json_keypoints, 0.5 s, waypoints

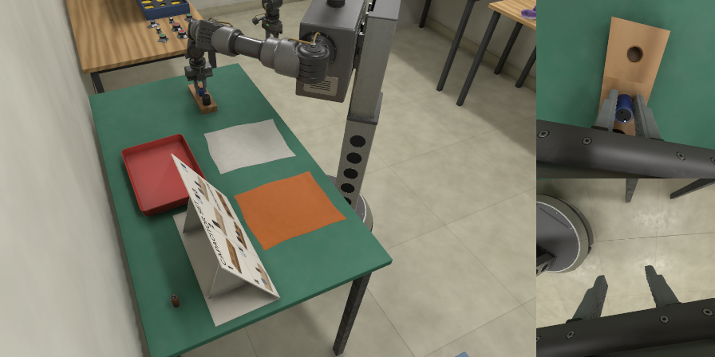R 387 -396 108, 0 -1 -100, 77 -64 1, 55. L 603 -8 47, 4 -4 -100, -77 -64 0, 24. Base. Camera -121 1367 1032, 20 -67 -71, -96 -29 0
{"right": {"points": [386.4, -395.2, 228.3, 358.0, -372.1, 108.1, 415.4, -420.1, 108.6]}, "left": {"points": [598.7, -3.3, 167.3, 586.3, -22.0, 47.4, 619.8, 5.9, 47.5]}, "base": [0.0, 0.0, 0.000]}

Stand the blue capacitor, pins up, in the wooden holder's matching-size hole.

{"right": {"points": [386.5, -395.2, 228.2, 358.2, -372.1, 108.0, 415.6, -420.1, 108.5]}, "left": {"points": [598.9, -2.5, 167.1, 578.1, -28.0, 47.3, 627.7, 13.5, 47.3]}}
